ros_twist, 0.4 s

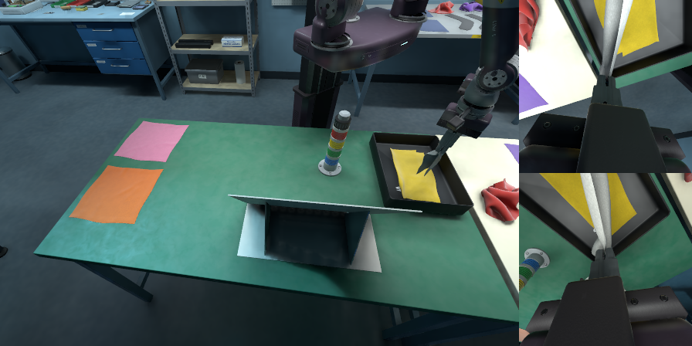R 477 -93 1013, 0 0 -100, 96 29 0, 2. L 420 103 1013, 1 0 -100, -96 -29 -1, 2. Base. Camera 631 -797 1503, -57 32 -76, 53 85 -4

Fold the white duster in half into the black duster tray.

right_twist: {linear: {x: 0.079, y: 0.050, z: -0.008}, angular: {x: -0.02, y: 0.00, z: 0.52}}
right_gripper: {position: 0.001}
left_twist: {linear: {x: -0.017, y: 0.009, z: -0.009}, angular: {x: 0.00, y: 0.00, z: 0.52}}
left_gripper: {position: 0.000}
cmd_vel: {linear: {x: 0.000, y: 0.000}, angular: {z: 0.000}}
